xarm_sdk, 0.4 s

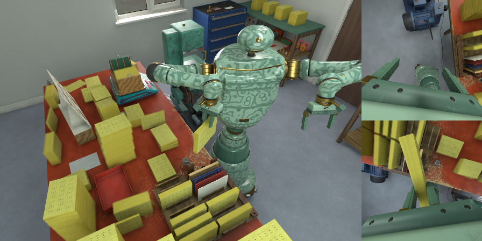R 374 -256 434, 6 -5 -100, -59 -81 0, 24. L 408 246 412, 24 0 -97, 1 -100 0, 110. Base. Camera 1124 -373 1156, -73 -1 -68, 3 100 -4
right.set_servo_cartesian([374.1, -256.5, 433.9, 179.9, -4.5, -36.0])
right.set_gripper_position(188)
left.set_servo_cartesian([408.0, 246.4, 412.0, 179.8, -14.1, 0.8])
left.set_gripper_position(850)
base.move(0.0, 0.0, 0.0)

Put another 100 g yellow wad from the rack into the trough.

right.set_servo_cartesian([373.6, -256.7, 434.3, 179.9, -4.5, -36.0])
right.set_gripper_position(167)
left.set_servo_cartesian([407.5, 246.2, 412.3, 179.8, -14.1, 0.8])
base.move(-25.0, -52.2, -7.4)
